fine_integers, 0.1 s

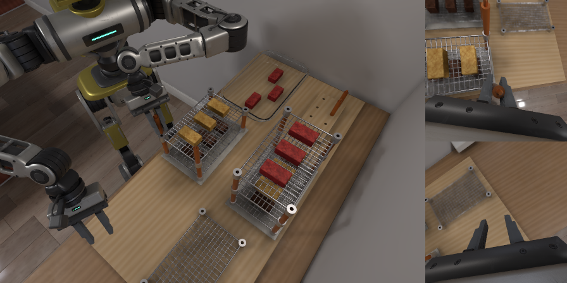R 567 -256 187, 50 -4 -87, -8 -100 0, 36. L 385 8 200, 50 -1 -87, -2 -100 -1, 15. Base. Camera 840 -101 828, -44 28 -85, 56 83 -1
56654,-25584,18670,30140,-1167,8095,3594,38462,778,20017,-30355,395,-8082,1475,0,0,0

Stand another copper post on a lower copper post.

56648,-25556,18675,30141,-1165,8097,3594,38393,693,19626,-30398,424,-8076,0,-1,3,1
